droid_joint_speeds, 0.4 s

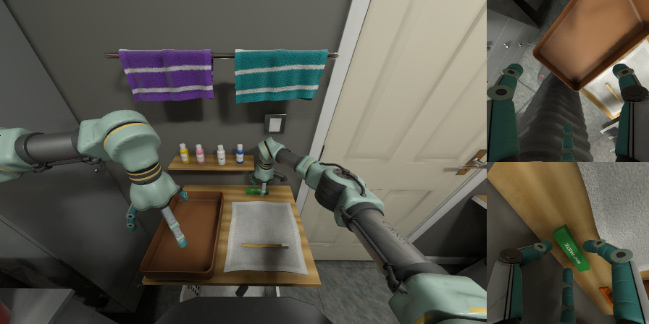R joints 80 8 -84 44 -131 91 71, 689 -85 49, 18 4 -98, -48 88 -5, 56, tips 0 -36 147, 31 18 147, -31 18 147. L joints 106 48 -88 129 -112 115 27, 373 200 230, 0 -1 -100, 96 -28 0, 142, tips 0 82 147, 71 -41 147, -71 -41 147. Torso joints 396. Base. Head 0 35. Camera 115 2 597, 82 0 -58, 0 -100 0

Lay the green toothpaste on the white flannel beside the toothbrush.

[-0.02, -0.16, 0.00, -0.35, 0.04, -0.05, -0.17, 0.61, 0.000, 0.000, 0.000, 0.000, 0.000, 0.000, 0.000, 0.000, 0.000, 0.00, 0.00, 0.00, 0.00, 0.00, 0.00, 0.00, 0.00, 0.000, 0.000, 0.000, 0.000, 0.000, 0.000, 0.000, 0.000, 0.000, 0.000, 0.000, 0.000, 0.000, 0.00, 0.00]
